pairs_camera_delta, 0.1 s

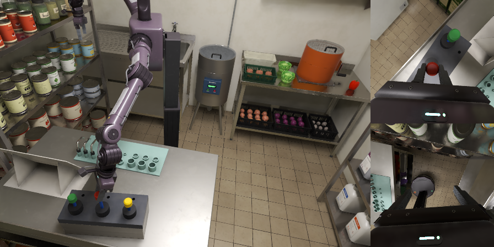R -689 -594 1628, -6 77 63, -9 -63 77, 110. L -345 285 972, -36 81 46, -46 -58 67, 32. Base. Camera 1109, 6 -77 -63

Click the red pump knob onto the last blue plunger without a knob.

R: position x=+0 y=+0 z=+0 rotation rx=+0.1 ry=+0.0 rz=+0.0 | L: position x=-1 y=+9 z=+7 grip=-32 | base forward=+0 left=+0 turn_left=+0.0
